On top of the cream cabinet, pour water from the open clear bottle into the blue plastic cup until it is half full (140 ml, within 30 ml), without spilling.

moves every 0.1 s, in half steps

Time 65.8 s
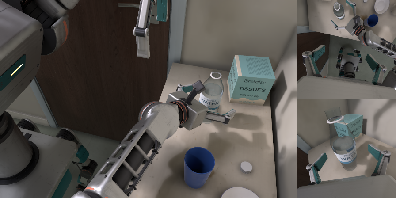C546 R546637381566541563569500428144e456606270 L500574372500600500472500404144e476536448

hold
hold
R500500500
R500500502500500500460
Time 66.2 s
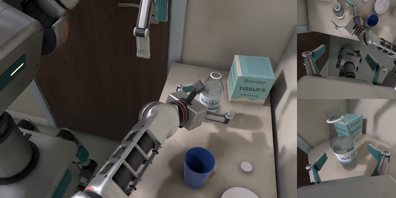C546 R546637381566541563569500428144e456606270 L500575372500600500472500404144e476536448

R500500502500500500460
R500500500500500500460
R500500500500500500460
R500500500500500500460
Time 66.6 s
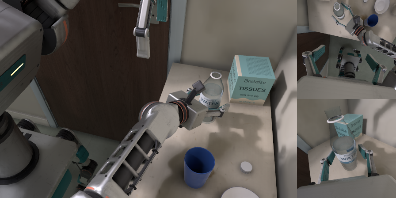C546 R546637381566541563569500428089e456606270 L500575372500600500472500404144e476536448

R500500500500500500468
hold
hold
hold
R500500500500500500495
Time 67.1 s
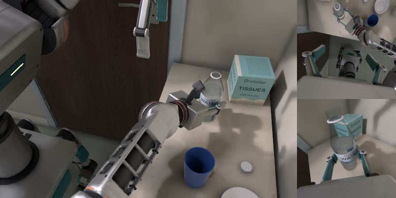C546 R546637381566541563569500428061e456606270 L500575372500600500472500404144e476536448

hold
hold
R495486497
R490470494502500502500
R473450481510500508500
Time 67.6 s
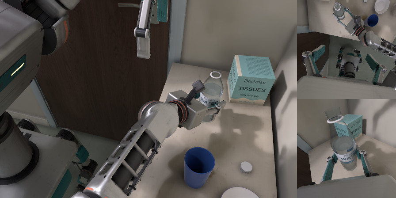C546 R546635381566541563569501428060e456606270 L501575372500600500472500404144e476536448

R455438471520502516500
R437442456528504525500
R428452450533506532500
R425466447538506533500
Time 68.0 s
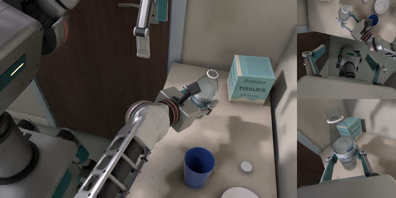C546 R536627374562540567566521427060e453604259 L501575372500600500472500404144e476536448

R425472447538506535500
R427480448540506532500
R430486450540506532500
R434492451540506532500
